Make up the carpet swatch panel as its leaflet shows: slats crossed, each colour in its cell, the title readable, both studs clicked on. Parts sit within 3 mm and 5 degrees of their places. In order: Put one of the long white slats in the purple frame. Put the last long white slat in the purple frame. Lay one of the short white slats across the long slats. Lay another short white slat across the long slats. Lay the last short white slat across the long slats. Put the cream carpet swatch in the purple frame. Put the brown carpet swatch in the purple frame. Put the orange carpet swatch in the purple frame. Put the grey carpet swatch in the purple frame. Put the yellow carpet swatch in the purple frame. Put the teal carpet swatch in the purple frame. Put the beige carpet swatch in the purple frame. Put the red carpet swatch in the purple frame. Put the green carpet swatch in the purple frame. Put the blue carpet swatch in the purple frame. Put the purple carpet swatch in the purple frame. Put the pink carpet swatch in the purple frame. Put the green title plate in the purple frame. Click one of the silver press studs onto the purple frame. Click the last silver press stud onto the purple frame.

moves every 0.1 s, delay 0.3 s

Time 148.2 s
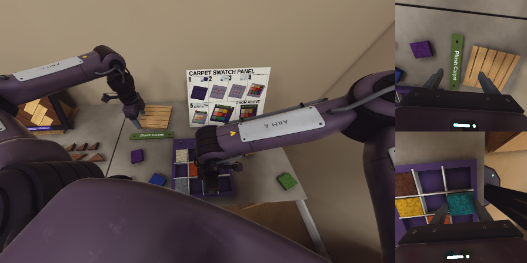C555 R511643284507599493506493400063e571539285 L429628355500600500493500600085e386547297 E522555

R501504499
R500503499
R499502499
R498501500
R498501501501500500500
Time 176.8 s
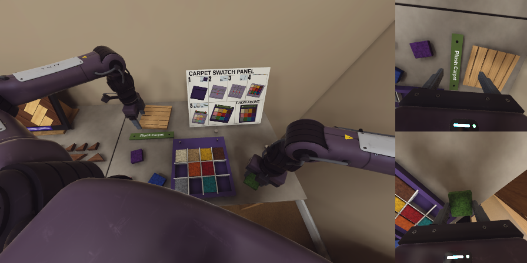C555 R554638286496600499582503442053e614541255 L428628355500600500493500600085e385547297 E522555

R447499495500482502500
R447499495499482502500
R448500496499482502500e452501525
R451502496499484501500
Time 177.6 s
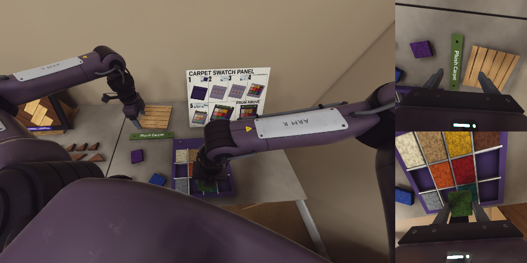C555 R504637284494600493600506497053e576541284 L429629355500600500493500600085e386547297 E522555

R501507499
R501506499
R500504499
R500502498
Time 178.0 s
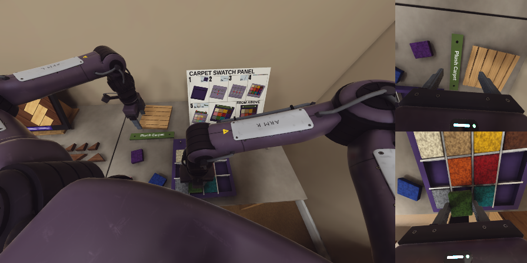C555 R496641283494599492600507506053e569544287 L429629355500600500493500600085e386547297 E522555

R501501499
R501500499
hold
hold
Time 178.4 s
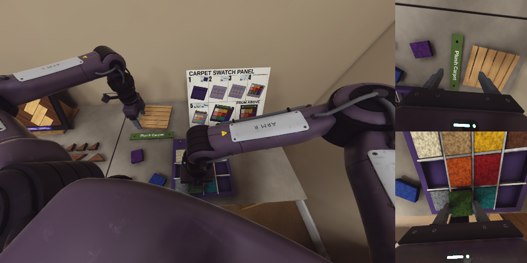C555 R496643283494600492600507506053e568545287 L429629355500600500493500600085e386547297 E522555

R501501499
R502503498
R502504498
R502503499
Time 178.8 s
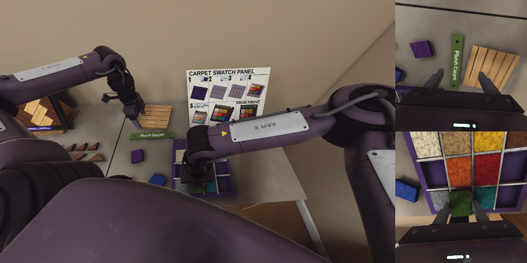C555 R496643283494600492600507506053e568545287 L429629355500600500493500600085e386547297 E522555

R502502500
R502501501
R503501502
R502502501501500500500
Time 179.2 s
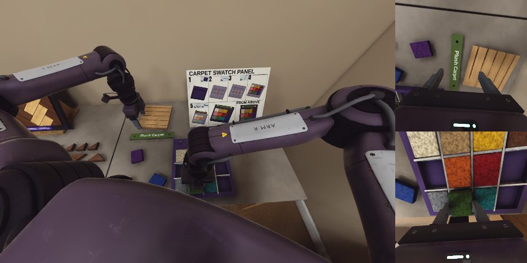C555 R497645283494599492600507506053e569546287 L429629355500600500493500600085e386547297 E522555

R501503499502500499500
R501504498504500497500
R500504498504500496500
R500503498504500496500
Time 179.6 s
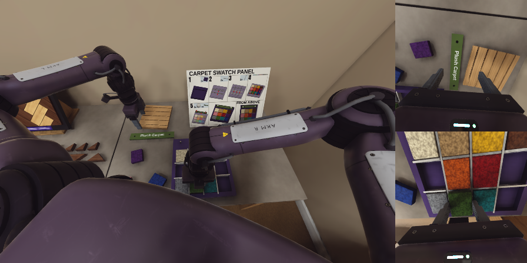C555 R497646284494600493600507506053e569547287 L429628355500600500493500600085e386547297 E522555

R500503498504499497500
hold
hold
R501499498500500500514
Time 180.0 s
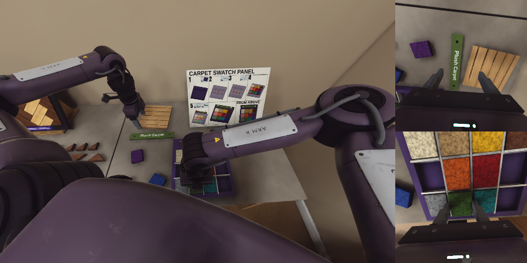C555 R497647283499600499600501506053e565546288 L429629355500600500493500600085e386547297 E522555

R501499498500500500507
hold
hold
hold
hold
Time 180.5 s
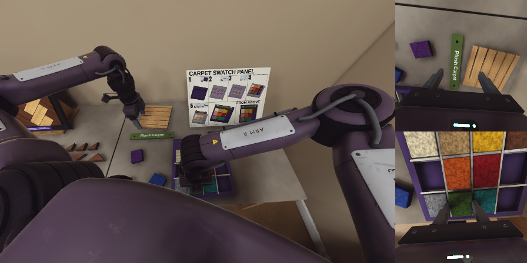C555 R497648283500600500600500507054e563546288 L429629355500600500493500600085e386547297 E522555

hold
hold
R500499499
R500493499 L503499495500503499500
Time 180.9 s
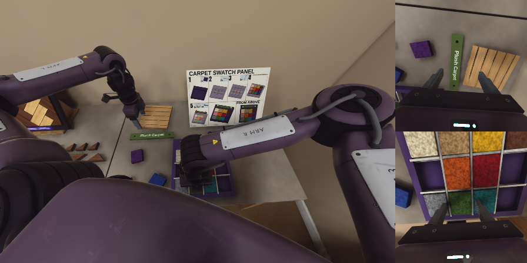C555 R497648283500600500600500507066e563546288 L429629355500600500493500600085e386547297 E522555

R501485499 L507500490500508498500
R511477502 L515501490500515497500
R524472508500500500523 L524503492500522495500
R537475513 L528503486499526494500
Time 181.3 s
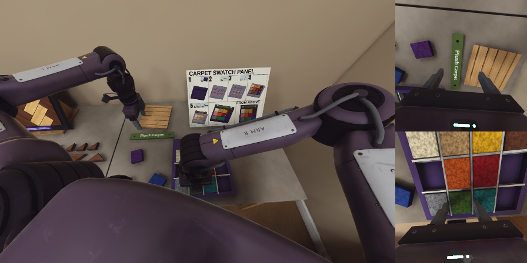C555 R497645283500600500600500507060e563546288 L430629354501600500496500600085e385547297 E522555

R544482516 L525503476498528494500
R547488517e539486481 L521503470498528494500
R547491517 L518502467497528494500
R547493517 L515502465496528494500
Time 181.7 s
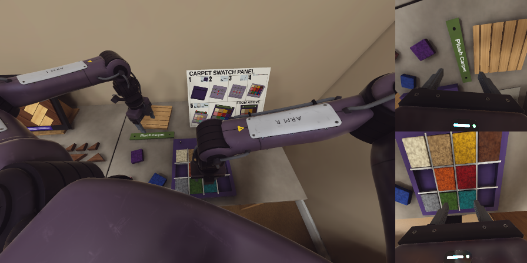C555 R509635288500600500600500507060e575539284 L439630349508600497531500595085e386548297 E522555

R548494517 L513502465496527495500
R549495518 L512502465495527495500
R549496518 L511502464495528496500
R549497518 L510502463494528497500
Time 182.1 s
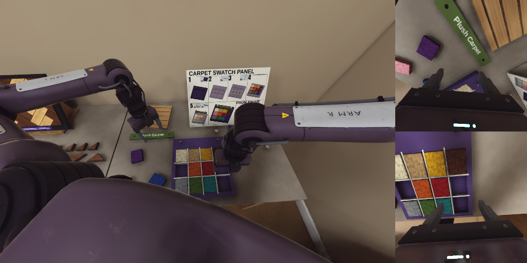C555 R530631296499600500600501507083e592534275 L447632335514598488568500573085e384549295 E522555

R549497517 L508502463494528497500e509493511
R548497517 L507502463494528498500
R548498518 L505502463493528499500
R545498516 L503502463493527500500
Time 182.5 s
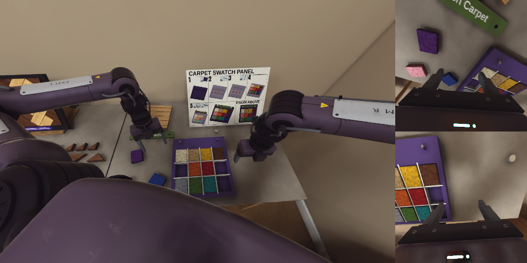C555 R551630305499600500600501507083e604532264 L451633319511596474593500538085e384550296 E522555

R540497515 L503501464493527500500e517493520
R531498511e502497494 L502501465494527500500e523490522
R521499507e500497498 L501501467494525501500
R511498504 L501501472495521502500
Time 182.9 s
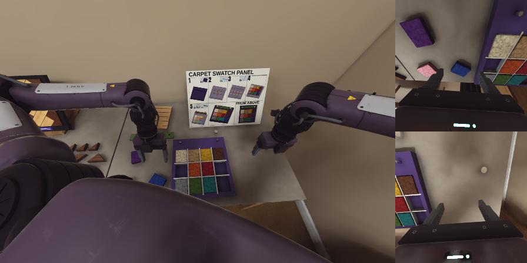C555 R571630313499600500600501507083e610532257 L453635303498593462600500496085e389548303 E522555

R504500500 L500502479496516501500
L500505487498510500500
L499508494
L500508499
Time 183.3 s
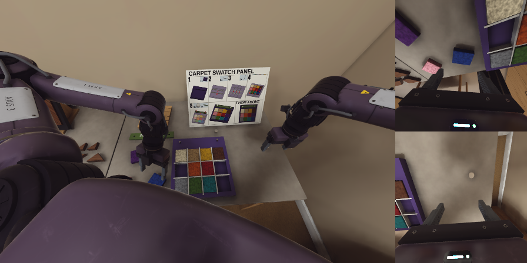C555 R579628316499600500600501507083e611531255 L453635290482589458592500461085e398543312 E522555

L500506500
L500504499
L500503499
L500502499
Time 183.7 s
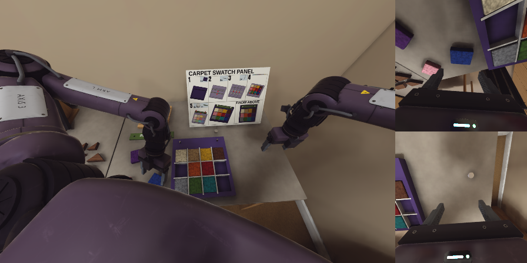C555 R579628316500600500600500507083e611531255 L453638288479589458589500455085e402544315 E522555

hold
hold
hold
hold
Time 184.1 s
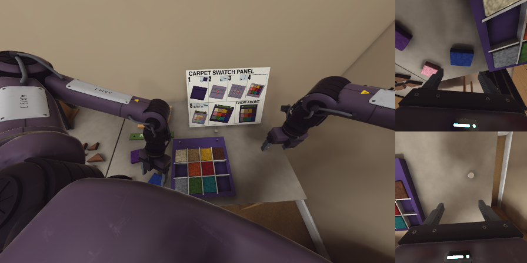C555 R579628316500600500600500507083e611531255 L453640288480589458590500455085e402545316 E522555

L500506500500500501500
L500513501
L500520501
L500523500
L500519500
L500513500
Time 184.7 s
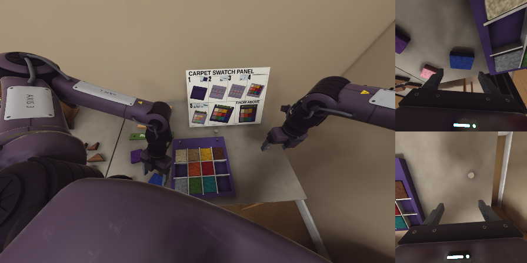C555 R579628316500600500600500507083e611531255 L453644289479588458590500455085e404546317 E522555

L500506499
hold
hold
L500499499500499500467
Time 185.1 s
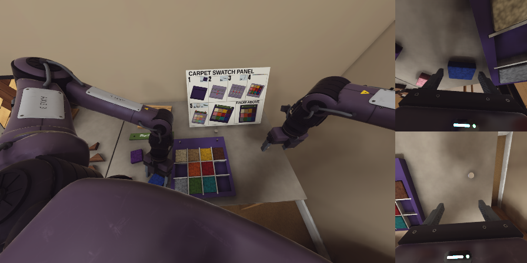C555 R579628316500600500600500507083e611531255 L453651289479588458590501455085e407550319 E522555

hold
L500500499500500500500
hold
hold
hold
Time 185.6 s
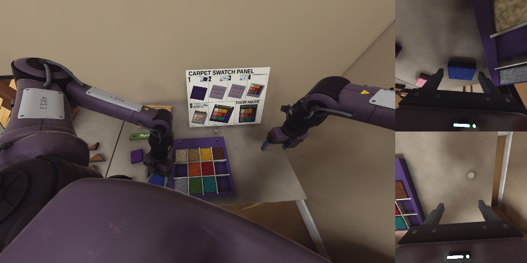C555 R579628316500600500600500507083e611531255 L453651289479588458590500456078e406550319 E522555

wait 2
L500491499500499500500
L502483499500495500500
L511480497500486501500
L521479496500478501500e494494494
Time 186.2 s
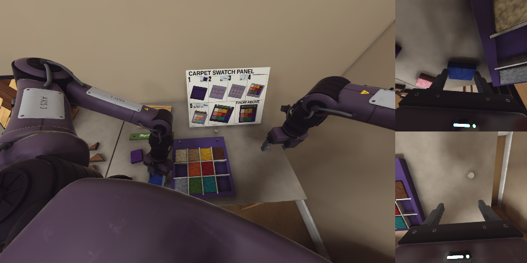C555 R579628316500600500600500507083e611531255 L453652289479588458590500456063e407550319 E522555

L529482496499473501500e495495496
L534486496499471501500
L536490496499471501500
L537492495499471501500
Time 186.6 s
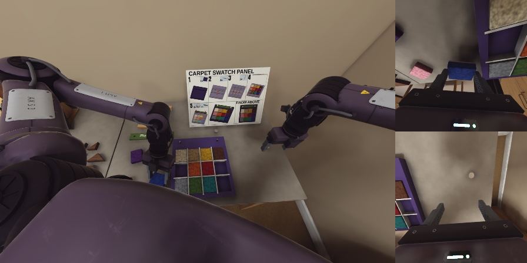C555 R579628316500600500600500507083e611531255 L458643288487588455597501475063e403547316 E522555

L537493496499471500500
L536494497499472500500
L536495497499471500500
L537496497499471500500e505503503
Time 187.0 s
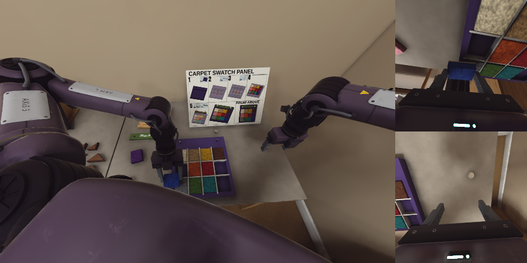C555 R579629316500600500600500507083e611531255 L474639287506588452598503519063e401548315 E522555

L537497498499471500500e507503506
L537498498499471499500e508504507
L537498498499471499500e512507509
L536498499499471499500e518508511
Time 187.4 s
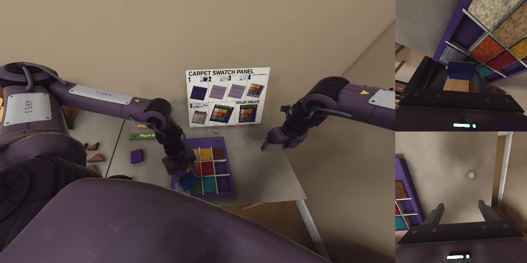C555 R579629316500600500600500507083e611531255 L490637286526587458581504559063e402550316 E522555

L536499499499471499500
L535500499499472499500
L533501499499473499500
L530503500499474499500
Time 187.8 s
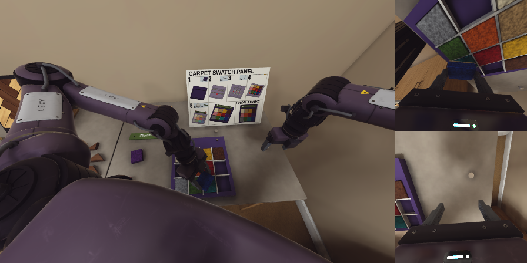C555 R579628316500600500600500507083e611531255 L507636286543586472547505588063e408553320 E522555

L524504500499479499500
L516505499500485499500
L507507499500492500500
L501509499
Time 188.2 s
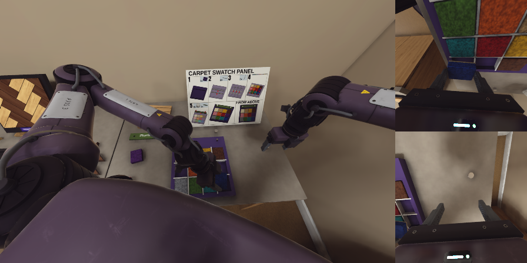C555 R579628316500600500600500507083e611531255 L521637286552585491507506600063e421558326 E522555

L499508499
L499506500
L499504499
L499503499
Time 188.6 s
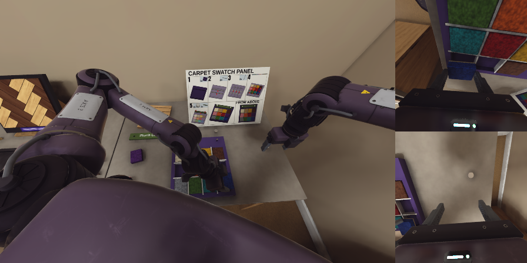C555 R579628316500600500600500507083e611531255 L526640286553585498493507599063e428562328 E522555

Le500498500
hold
hold
hold
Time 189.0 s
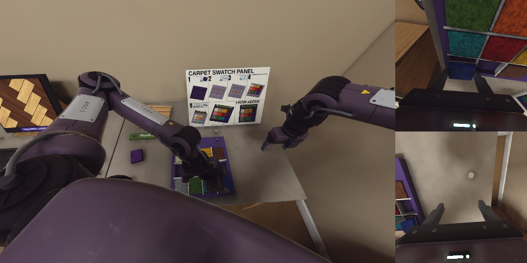C555 R579628316500600500600500507083e611531255 L526642286553585498493507600063e427563328 E522555

hold
hold
hold
L499500499
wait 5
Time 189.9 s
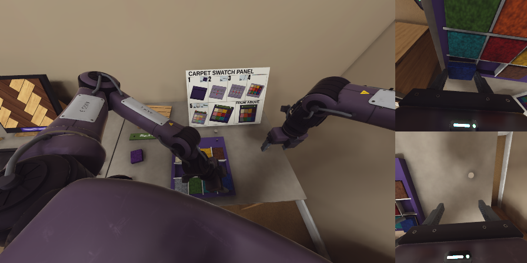C555 R579629316500600500600500507083e611531255 L525643286553585498493507600063e427563328 E522555

hold
L499500499
L498502499501500499500
L498503499
L498502499500499499500
L498501500
L497501501
L497501501
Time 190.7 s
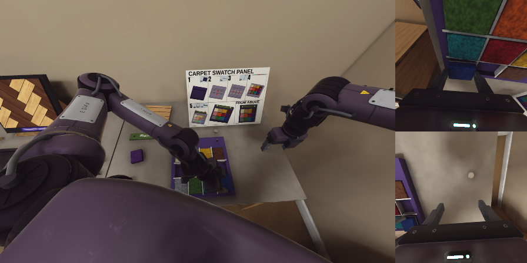C555 R579629316500600500600500507083e611531255 L525644286554584498493506600063e426564327 E522555

L499502500
L499505499502500502500
L500507499503500504500
L501508498503500505500
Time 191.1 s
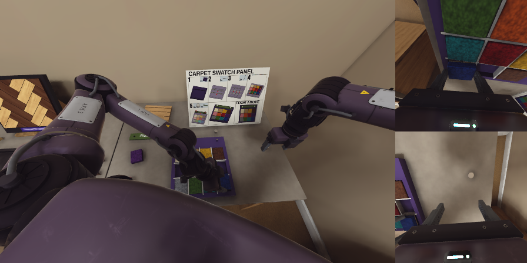C555 R579629316500600500600500507083e611531255 L524644287554584498493507600063e424564327 E522555

L501507498503500505500
L500503499
L499500499501500501500
hold
